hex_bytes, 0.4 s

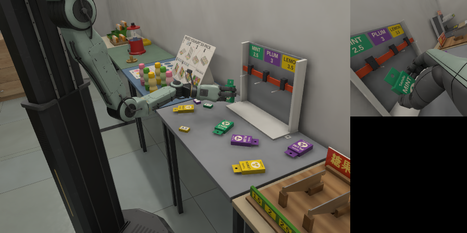R 210 588 1275, 81 35 46, 55 -18 -82, 51, tips 19 20 149, 31 90 150, 8 90 150, -13 51 68. Base. Camera 715, -5 48 87, 100 10 0

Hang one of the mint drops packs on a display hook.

92D8B893F67DAE1A48AFC800800800800800800800800800800800800800800800
